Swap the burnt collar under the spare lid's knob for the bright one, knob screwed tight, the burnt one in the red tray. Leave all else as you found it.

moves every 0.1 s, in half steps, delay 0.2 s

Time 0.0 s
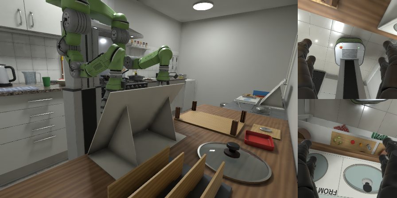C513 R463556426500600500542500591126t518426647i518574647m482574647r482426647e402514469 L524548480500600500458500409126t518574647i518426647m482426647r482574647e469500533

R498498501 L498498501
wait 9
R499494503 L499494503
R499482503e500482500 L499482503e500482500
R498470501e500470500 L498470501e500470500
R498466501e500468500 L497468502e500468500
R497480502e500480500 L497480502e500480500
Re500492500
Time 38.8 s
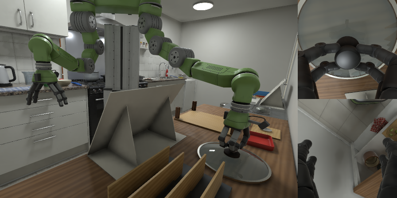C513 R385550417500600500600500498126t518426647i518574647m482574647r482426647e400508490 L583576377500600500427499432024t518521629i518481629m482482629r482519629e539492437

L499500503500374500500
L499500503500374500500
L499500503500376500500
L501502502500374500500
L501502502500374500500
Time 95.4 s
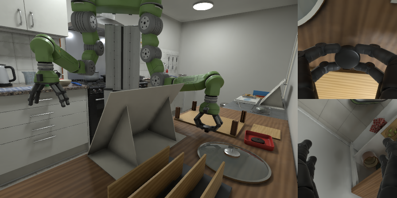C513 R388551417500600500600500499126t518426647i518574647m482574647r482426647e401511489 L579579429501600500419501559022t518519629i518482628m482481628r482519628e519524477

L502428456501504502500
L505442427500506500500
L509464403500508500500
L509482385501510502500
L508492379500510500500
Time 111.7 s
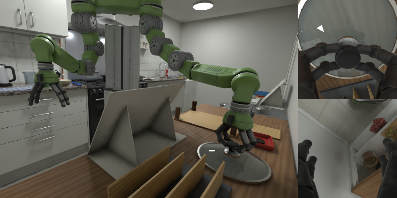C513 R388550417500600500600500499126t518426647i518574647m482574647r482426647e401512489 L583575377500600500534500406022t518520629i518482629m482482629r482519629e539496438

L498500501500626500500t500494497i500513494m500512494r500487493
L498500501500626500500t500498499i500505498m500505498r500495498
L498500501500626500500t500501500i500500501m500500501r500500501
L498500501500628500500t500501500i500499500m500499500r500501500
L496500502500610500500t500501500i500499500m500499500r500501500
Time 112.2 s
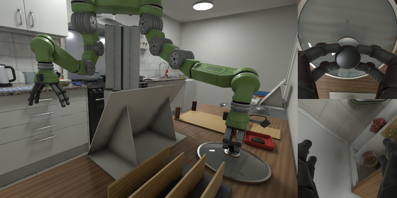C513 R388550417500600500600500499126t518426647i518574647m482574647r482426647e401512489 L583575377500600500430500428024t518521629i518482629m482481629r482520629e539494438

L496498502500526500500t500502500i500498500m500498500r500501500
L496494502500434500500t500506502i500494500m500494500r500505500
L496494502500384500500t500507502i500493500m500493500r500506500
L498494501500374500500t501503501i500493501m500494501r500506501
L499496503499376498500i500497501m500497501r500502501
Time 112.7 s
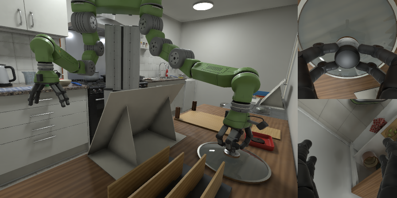C513 R388551417500600500600500499126t518426647i518574647m482574647r482426647e401512489 L583575377500600500416500446034t518526630i518477630m482476630r482524630e539493438

L499496503499376498500
L497498504500374500500i500501500
L498496501498374501500
L498498501500374500500m500501500
L498498501500374500500
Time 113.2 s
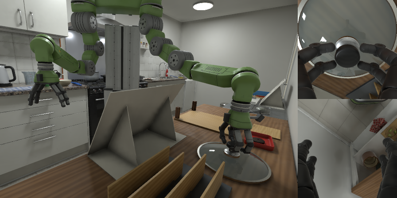C513 R388550417500600500600500499126t518426647i518574647m482574647r482426647e401512489 L583575377500600500512500401039t519527630i518473631m482472630r482527630e539496438

L496496502500376500500
L497498504500374500500
L497498504500374500500
L499498503500374500500
L498496501500376500500
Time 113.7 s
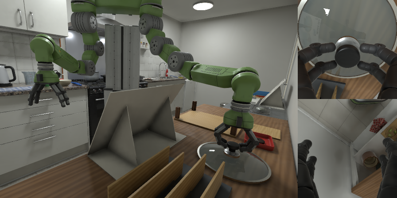C513 R388550417500600500600500499126t518426647i518574647m482574647r482426647e401512489 L583575377500600500595500468039t519527630i518473630m482473630r482527630e539497438

L498496501500376500500
L497498504500374500500
L497498504497374499500
L497498504497374499500
L497498504500374500500
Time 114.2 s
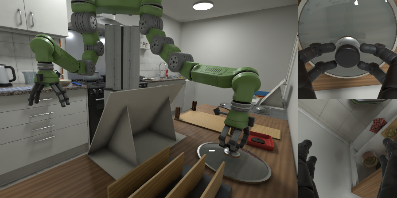C513 R388550417500600500600500499126t518426647i518574647m482574647r482426647e401512489 L583575377500600500570500571039t519527630i518473630m482473630r482527630e539498438

L498496501500374500500
L498498501500374500500t500497500i500503500m500503500r500497500
L498498501498376501500t500495500i500505500m500505500r500495500
L499496503498382501500i500505500m500505500r500495500
L497498504500424500500t500497500i500505500m500505500r500495500
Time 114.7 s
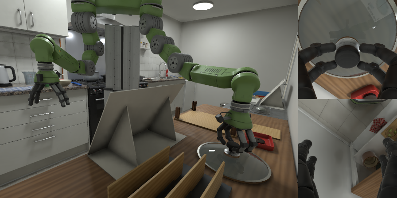C513 R388550417500600500600500499126t518426647i518574647m482574647r482426647e401512489 L583575376500600500466500594036t519526630i518474630m482475630r482526630e538499439

L497498504500470500500t500498500i500505500m500505500r500495500
Lt500498500r500500501
Lt500497500i500499500m500499500r500501500
L496498502500508500500t500498499i500505498m500505498r500494498
L497500504500550500500t500494496i500513493m500514493r500485493
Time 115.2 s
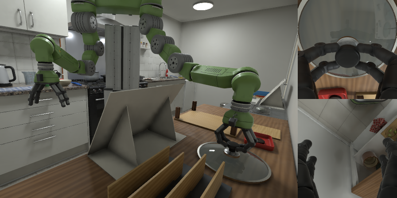C513 R388550417500600500600500499126t518426647i518574647m482574647r482426647e401512489 L583575377500600500428500570026t519522631i518480631m482480631r482521631e539499439

L499502503499596498500t500493496i500516492m500516492r500484492
L498502501499620498500t500493496i500516492m500515492r500484492
L497502504500624500500t500492496i500516492m500516492r500483491
L497500504500626500500t500491496i500518491m500517491r500481490
L497500504502626499500t500491495i500519490m500518490
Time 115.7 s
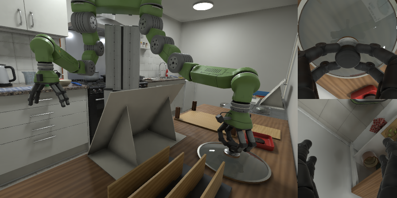C513 R388550417500600500600500499126t518426647i518574647m482574647r482426647e401512489 L583575377500600499487501599022t519519629i518482629m482482629r482519630e539499439

L497500504502626499500t499491496i500518491m500517491
L497500504500626500500t499492496i500516492m500516492r500482491
L499500503500626500500m500515492r500483491
L499500503500626500500t500493497i500515493m500515493r500484493
L499500503499626498500m500514493
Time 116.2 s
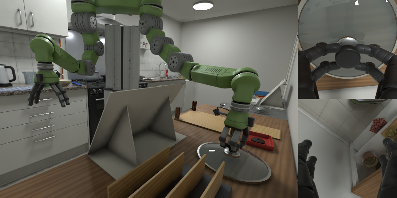C513 R388551417500600500600500499126t518426647i518574647m482574647r482426647e401512489 L583575377500600500584500554022t518519629i518482629m482482629r482519629e539498438

L499500503499626498500i500514493
L499500503500626500500
L499500503502626499500t500493497m500513494r500485493
L498500501500626500500i500513494
L498500501500626500500t500494497
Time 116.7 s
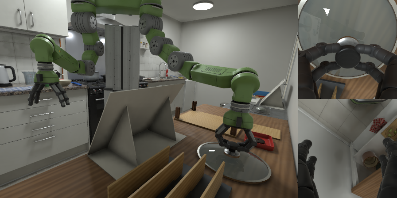C513 R388551417500600500600500499126t518426647i518574647m482574647r482426647e401512489 L583575377500600500585500448022t518520629i518482629m482482629r482519630e539497438

L498500501500626500500
L498500501499626498500
L498500501499626498500
L498500501500626500500t500495498i500510496m500510496r500489495
L498500501500626500500t500498500i500504499m500504499r500496499
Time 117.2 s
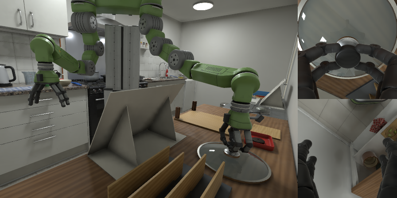C513 R388550417500600500600500499126t518426647i518574647m482574647r482426647e401512489 L583575377500600500490500401022t518520629i518482629m482482630r482519630e539495438

L498500501500626500500t500501500i500500501m500500501r500500501
L498500501499626498500t500501500i500499500m500499500r500501500
L496500502500610500500t500502499i500499499m500499499r500501499
L496500502500526500500t500502499i500498499m500498499r500502499
L498496501500434500500t500506500i500494500m500493500r500505500
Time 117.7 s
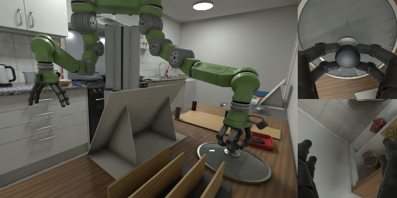C513 R388550417500600500600500499126t518426647i518574647m482574647r482426647e401512489 L583575377500600500406500465026t518521630i518480630m482480630r482521630e539493438

L498496501500384500500t500506501i500493501m500492501r500507501
L496494502500374500500t500503502r500504501
L497496504500374500500i500498501m500498501
L499496503499376498500
L499496503499376498500m500501500
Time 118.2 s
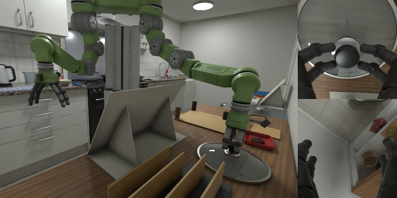C513 R388550417500600500600500499126t518426647i518574647m482574647r482426647e401512489 L583575377500600500448500415039t518528631i518473631m482472630r482527631e539494438

L498498501498374501500
L498498501498374501500
L499496503500374500500
L497496504500376500500
L496498502500374500500
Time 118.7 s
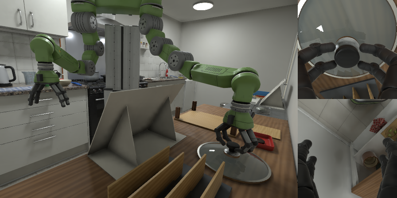C513 R388550417500600500600500499126t518426647i518574647m482574647r482426647e401512489 L583575377500600500563500422039t518527631i518473631m482473631r482527631e539496438

L496500502500374500500
L498498501500376500500
L497496504498374501500
L499496503498374501500
L497498504500374500500
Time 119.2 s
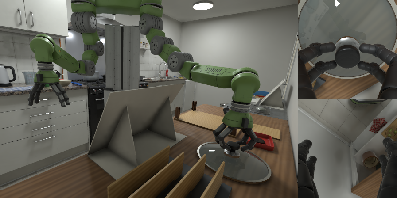C513 R388550417500600500600500499126t518426647i518574647m482574647r482426647e401512489 L583575377500600500599500512039t518527631i518473631m482473631r482527631e539497438

L498496501500376500500
L496498502500376500500
L497498504498374501500
L499496503498374501500
L499498503500374500500t500497500i500503500m500503500r500497500
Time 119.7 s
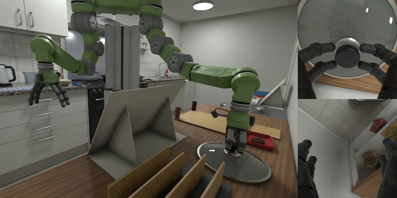C513 R388550417500600500600500499126t518426647i518574647m482574647r482426647e401512489 L583575377500600500532500595039t518527631i518473631m482473631r482527631e539498439

L498498501500374500500t500495500i500505500m500505500r500495500
L496498502500382500500i500505500m500505500r500495500
L497498504498424501500i500505500m500505500r500495500
Lt500498500i500505500m500505500r500495500
Lt500498500r500499500
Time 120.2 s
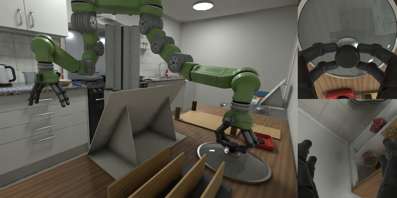C513 R388550417500600500600500499126t518426647i518574647m482574647r482426647e401512489 L583575377500600500432500573030t518523631i518477631m482477631r482523631e539498438

Lt500500498i500504498m500504498r500496498
L496498502500508500500t500494496i500512494m500511494r500488494
L496500502502550499500t500489493i500519489m500518489r500481489
L496502502500596500500i500519489m500519490r500480489
L497500504499620498500t500490495m500517491
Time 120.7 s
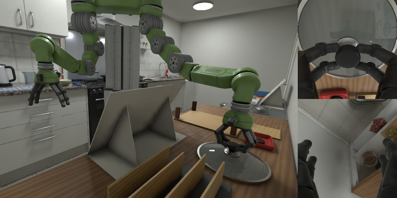C513 R388550417500600500600500499126t518426647i518574647m482574647r482426647e401512489 L583575377500600500432500573023t518521629i518481630m482481630r482520630e539499439

L497500504499626498500i500517491
L497500504502626499500
L499500503502626499500t500491496r500482491
L499500503500626500500t500492496i500516491m500515492
L499500503500626500500t501492497i500515492m500515493r500483492
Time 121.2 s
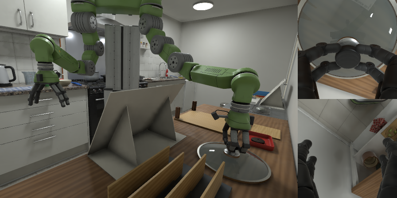C513 R388551417500600500600500499126t518426647i518574647m482574647r482426647e401512489 L583576377500600500532500595022t518520629i518482629m482482629r482519629e539498438

L499500503500626500500m500514493
L499500503500626500500t500493497r500484492
L499500503500626500500i500514493
L499500503499626498500
L501500502499624498500
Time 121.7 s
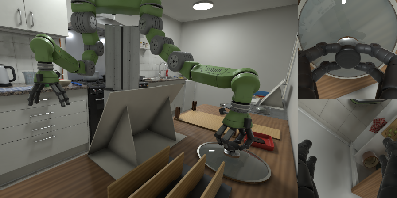C513 R388551417500600500600500499126t518426647i518574647m482574647r482426647e401512489 L583576377500600500599500512022t519520629i518482629m482483629r482519629e539497438

L501498502500626500500m500513494r500485493
L501498502500626500500t500494497
L500500500499626498500
L500500500499626498500
L498498501502626499500t500494498i500513494
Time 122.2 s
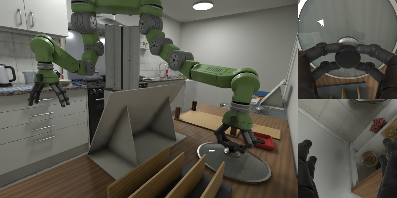C513 R388551417500600500600500499126t518426647i518574647m482574647r482426647e401512489 L583576377500600500554500416022t518520629i518482629m482482629r482519629e539496438

L498498501502624499500
L498500501500626500500t500495498i500510495m500509496r500489495
L496500502500626500500t500498500i500504499m500504499r500496499
L496498502500626500500t500501500i500501500m500501500r500500501
L496500502500626500500t500501500i500499500m500499500r500501500
